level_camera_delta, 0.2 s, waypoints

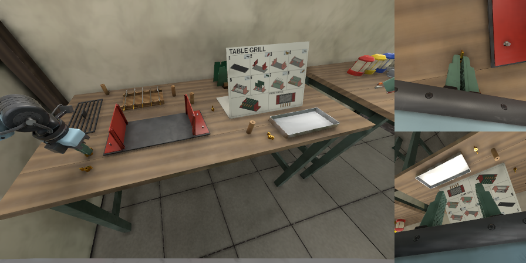R 384 112 225, -1 88 47, -100 -1 -1, 50. L -405 401 282, 1 98 18, 99 1 -15, 3. Base. Head 0 47. Camera 425, 0 73 69, 100 0 0

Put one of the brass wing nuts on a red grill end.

R500500501 L500503500500500500497 B500500500 E499499
